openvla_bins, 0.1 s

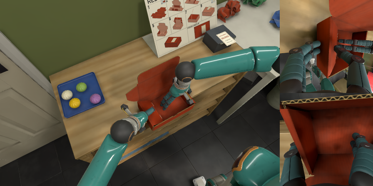R 174 28 787, 7 44 90, -87 46 -16, 126, tips 0 -75 146, 12 74 146, -12 74 147. L 28 96 726, 35 -10 93, 71 -63 -33, 34, tips 0 28 146, 12 -23 147, -12 -24 147. Base. Camera 1531, -5 -48 -88

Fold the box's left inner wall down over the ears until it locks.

128 128 128 128 128 128 255 128 128 128 128 128 128 128 128 128 128 129 130 120 117 134 48 128 125 127 128 130 128 128 130 128 128 128 128
